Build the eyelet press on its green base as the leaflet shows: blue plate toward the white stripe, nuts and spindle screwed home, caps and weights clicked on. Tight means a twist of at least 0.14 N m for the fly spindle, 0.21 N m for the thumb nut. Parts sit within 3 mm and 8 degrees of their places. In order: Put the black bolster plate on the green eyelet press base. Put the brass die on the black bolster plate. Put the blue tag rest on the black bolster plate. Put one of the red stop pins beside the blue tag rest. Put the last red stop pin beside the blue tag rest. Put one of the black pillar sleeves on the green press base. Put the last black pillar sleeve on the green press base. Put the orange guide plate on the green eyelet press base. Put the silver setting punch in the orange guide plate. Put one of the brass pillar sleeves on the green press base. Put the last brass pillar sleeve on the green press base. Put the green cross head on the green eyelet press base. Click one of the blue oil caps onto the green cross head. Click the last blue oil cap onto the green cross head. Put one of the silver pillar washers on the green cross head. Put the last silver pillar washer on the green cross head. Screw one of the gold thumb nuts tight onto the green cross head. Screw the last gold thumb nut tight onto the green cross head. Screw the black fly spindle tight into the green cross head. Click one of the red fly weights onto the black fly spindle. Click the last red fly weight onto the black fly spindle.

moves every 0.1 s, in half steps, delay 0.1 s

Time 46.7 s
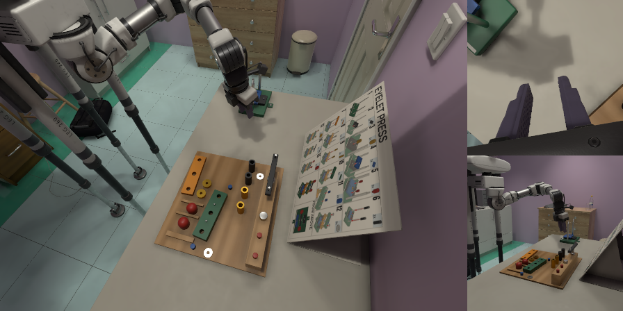C553 R505627386520597514560499420029e454559461

R488506372505540491500
R491504374504540490500
R493504373503540491500
R495506373503540491500
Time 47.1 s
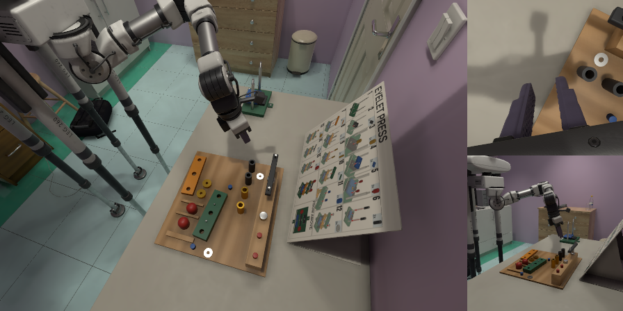C553 R502628360530595511534500406025e464559443

R497506371501540490500
R498504373501540490500
R501504375501540490500
R504506375498540490500
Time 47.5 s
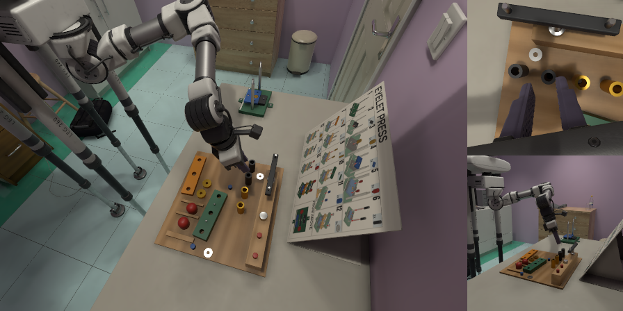C553 R502630333537593503507500400025e470560424

R507506372498540490500
R508504374498540490500
R509504372498540490500
R514504374495540490500
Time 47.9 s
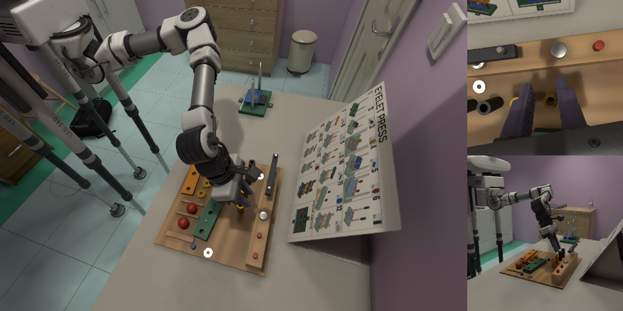C553 R503631307542590491478500402025e472564405

R514506376495538490500
R514506391494534492500
R514506409496528493500
R511514442497520494500
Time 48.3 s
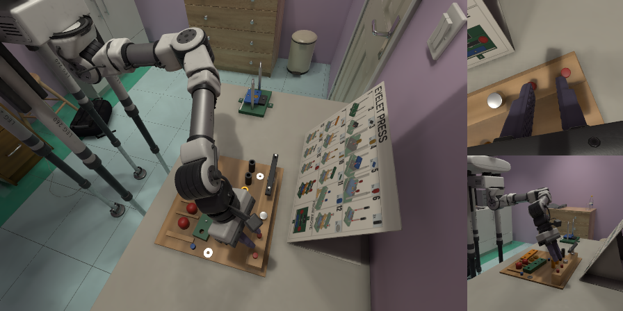C553 R505632283543587477454500411025e471569388

R506520470497510497500
R505516491
hold
R501500501
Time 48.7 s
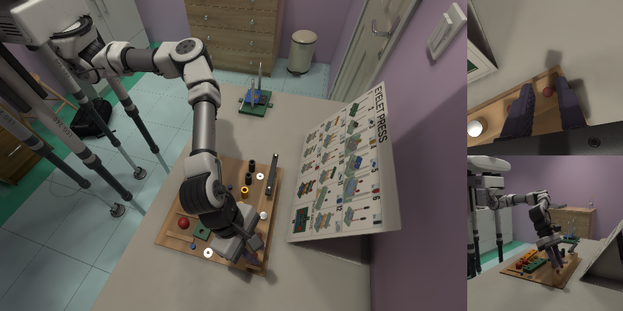C553 R506635277543586474448500414025e470573382

hold
hold
R500508500
R500516500
R500524500
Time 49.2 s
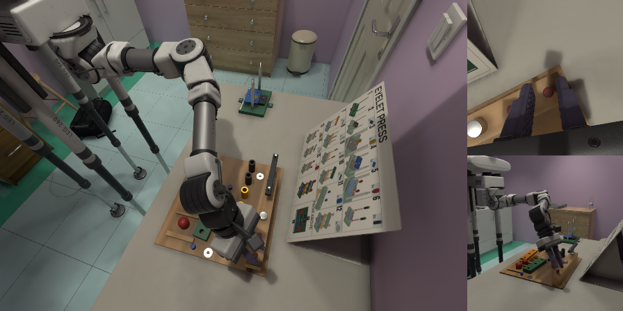C553 R506636277543586473448499414025e470573382

R500526500
R499522501500502500500
R500516500
hold
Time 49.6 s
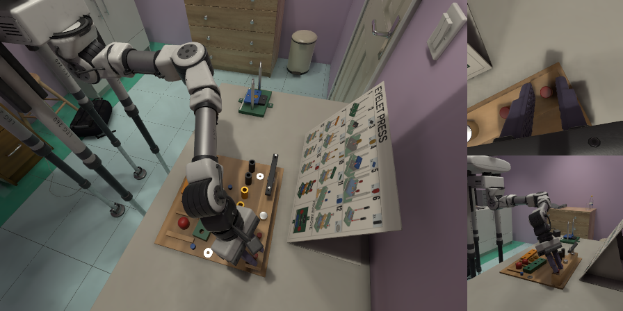C553 R506641277543586473448500415025e470575382

R500502500
hold
R500500500500500500475
R500500500
hold
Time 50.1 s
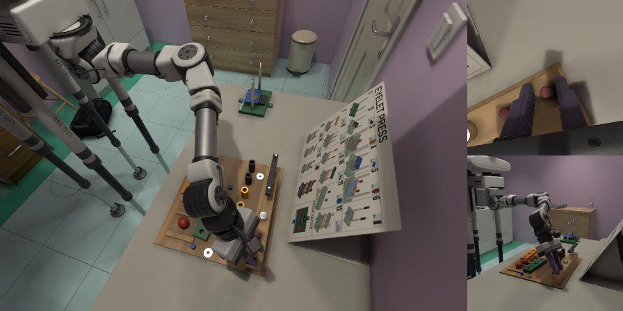C553 R506641277543586473448500415025e470576382

hold
hold
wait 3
R500482500
R500464506
